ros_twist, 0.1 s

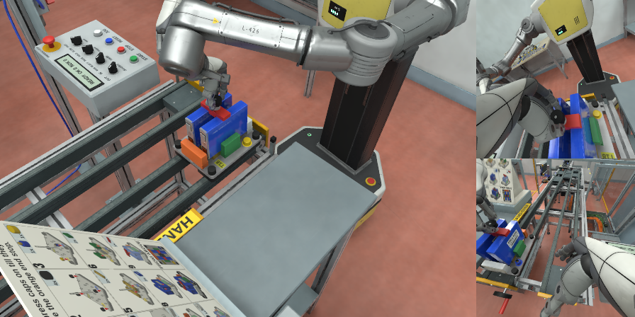R 564 -229 173, -25 46 -85, 96 -1 -29, 104, tips 9 -10 133, 25 112 135, 7 113 135, -11 113 131. L 643 5 188, -1 0 -100, 86 52 0, 25, tips 15 -29 134, 25 -70 135, 7 -71 135, -11 -47 60. Base. Camera 1049 573 815, -41 -48 -78, -77 64 0

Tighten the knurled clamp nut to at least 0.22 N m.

right_twist: {linear: {x: 0.000, y: 0.000, z: 0.000}, angular: {x: 0.00, y: 0.00, z: 0.00}}
right_gripper: {position: 0.104}
right_thumb: {thumb_x: 0.000, thumb_y: 0.000, thumb_z: 0.000}
right_index: {index_x: 0.000, index_y: 0.000, index_z: 0.000}
right_middle: {middle_x: 0.000, middle_y: 0.000, middle_z: 0.000}
right_ring: {ring_x: 0.000, ring_y: 0.000, ring_z: 0.000}
left_twist: {linear: {x: 0.000, y: 0.000, z: 0.000}, angular: {x: 0.01, y: 0.01, z: 0.12}}
left_gripper: {position: 0.010}
left_thumb: {thumb_x: 0.000, thumb_y: 0.083, thumb_z: 0.030}
left_index: {index_x: -0.002, index_y: -0.046, index_z: 0.011}
left_middle: {middle_x: 0.007, middle_y: -0.051, middle_z: 0.019}
left_ring: {ring_x: 0.000, ring_y: 0.000, ring_z: 0.000}
cmd_vel: {linear: {x: 0.000, y: 0.000}, angular: {z: 0.00}}
